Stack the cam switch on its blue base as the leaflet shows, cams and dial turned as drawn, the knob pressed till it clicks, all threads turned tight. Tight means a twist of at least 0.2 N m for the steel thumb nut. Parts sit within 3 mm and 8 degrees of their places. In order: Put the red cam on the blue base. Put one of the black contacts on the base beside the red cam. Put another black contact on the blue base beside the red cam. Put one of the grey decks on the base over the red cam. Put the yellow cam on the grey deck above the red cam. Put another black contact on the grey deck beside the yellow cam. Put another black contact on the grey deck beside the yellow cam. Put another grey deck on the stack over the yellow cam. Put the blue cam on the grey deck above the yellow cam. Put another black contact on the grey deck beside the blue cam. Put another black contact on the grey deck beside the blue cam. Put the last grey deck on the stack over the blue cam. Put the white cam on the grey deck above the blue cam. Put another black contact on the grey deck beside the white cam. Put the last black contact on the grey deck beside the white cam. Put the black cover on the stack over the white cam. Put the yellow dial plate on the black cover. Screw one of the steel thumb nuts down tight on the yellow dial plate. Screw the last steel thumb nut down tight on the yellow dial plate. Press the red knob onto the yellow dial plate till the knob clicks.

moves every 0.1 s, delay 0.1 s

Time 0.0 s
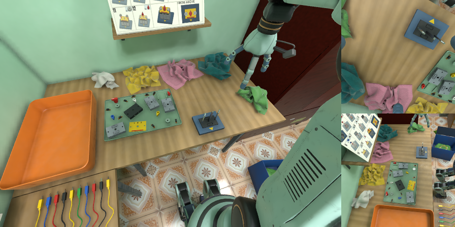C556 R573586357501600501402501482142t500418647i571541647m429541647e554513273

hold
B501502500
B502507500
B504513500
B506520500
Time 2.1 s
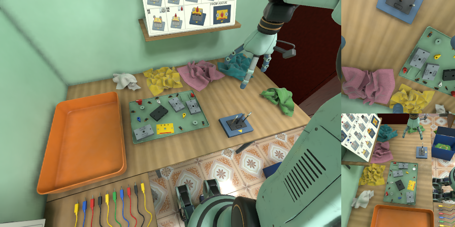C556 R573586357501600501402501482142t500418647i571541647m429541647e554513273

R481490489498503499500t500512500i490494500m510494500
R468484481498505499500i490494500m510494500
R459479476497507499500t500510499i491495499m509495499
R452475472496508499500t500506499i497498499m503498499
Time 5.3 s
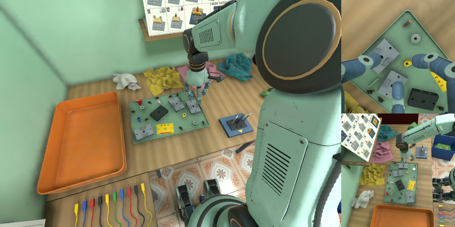C556 R534622356517598491418509444042t500467646i524514645m476514646e542519284

R514544523501486499500t500502501i502501501m497501501
R511534518501489499500t500502500i498499500m502499500
R508523512500492499500t500499501i503502501m497502501
R504511506
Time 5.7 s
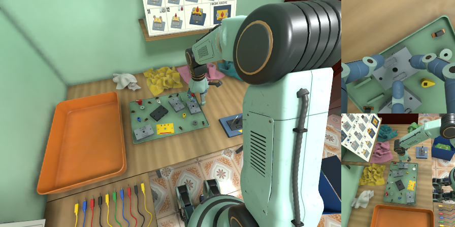C556 R539639364520598494430510429039t500471646i523513646m477513646e541528297

R501503502501499500500
hold
hold
R501507500
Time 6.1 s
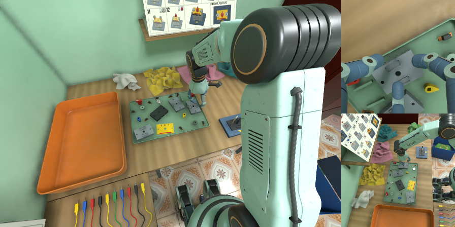C556 R540641365520598495431510428043t500470647i525515646m474515646e541530299

R502514500
R502516500
R502513499
R501511499
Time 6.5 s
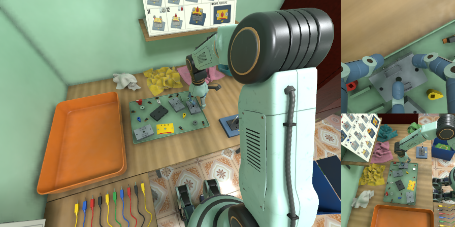C556 R541646365520598495431510428043t500470647i526515646m474515646e541532301

R500509500
R500505500
R500501499501500500500
R500501495
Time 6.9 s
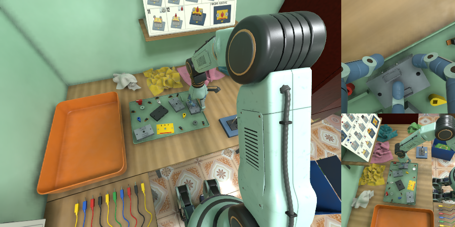C556 R541649365520598495431510428043t500470647i526515646m475514646e541533302

R499501491
R498501489
R498500489m499502501
R498500489
